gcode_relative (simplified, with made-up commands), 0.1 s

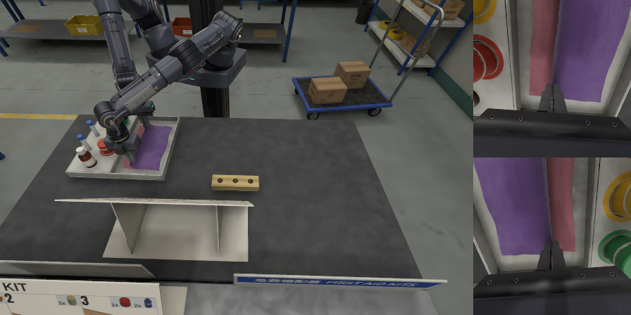R 464 -21 40, 0 0 -100, 34 -94 0, 2. L 647 45 39, 0 0 -100, -35 94 0, 2. Base. Camera 1019 638 747, -59 -24 -77, -38 92 1

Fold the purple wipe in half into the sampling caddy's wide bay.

T1 G91 G1 X0.3 Y-2.1 Z-1.6 A-0.2 B0.1 C-0.1 S24.4
T2 G91 G1 X0.8 Y-2.4 Z-1.8 A0.0 B0.2 C-0.2 S24.0
